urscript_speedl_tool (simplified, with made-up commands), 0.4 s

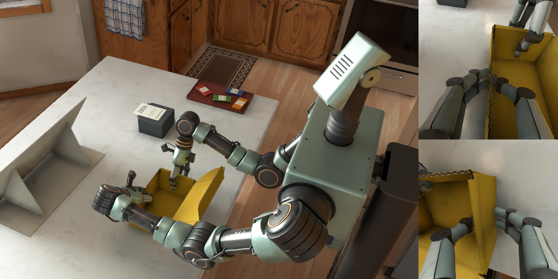R -65 1122 995, -14 94 -31, 38 34 86, 25, tips 0 -24 145, 12 18 145, -12 18 145. L -172 1105 928, 34 66 66, 92 -8 -39, 0, tips 0 10 144, 12 -4 145, -12 -5 146. Base. Camera 2073, 3 67 74, 100 -4 0

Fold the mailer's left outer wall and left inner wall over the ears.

right: speedl(in_tool([0.000, 0.012, -0.002, 0.14, 0.00, 0.00]), a=5)
right: rq_move(246)
right: set_thumb([0.000, 0.055, -0.025])
right: set_index([0.000, -0.047, -0.020])
right: set_middle([0.000, -0.047, -0.020])
left: speedl(in_tool([0.000, 0.000, 0.000, 0.00, 0.00, 0.00]), a=5)
left: rq_move(255)
left: set_thumb([0.000, 0.000, 0.000])
left: set_index([0.000, 0.000, 0.000])
left: set_middle([0.000, 0.000, 0.000])
set_base([0.000, 0.000, 0.000])
